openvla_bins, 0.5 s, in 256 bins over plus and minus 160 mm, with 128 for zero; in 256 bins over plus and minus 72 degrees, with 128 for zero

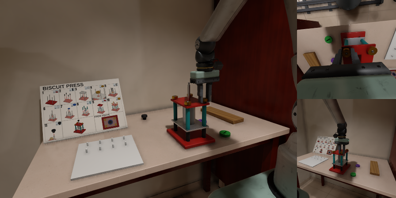R 237 1 729, 6 97 24, -94 14 -31, 27. Base. Camera 387, -6 -97 -24

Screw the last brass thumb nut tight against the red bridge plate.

128 127 128 134 231 154 1 128 128 128
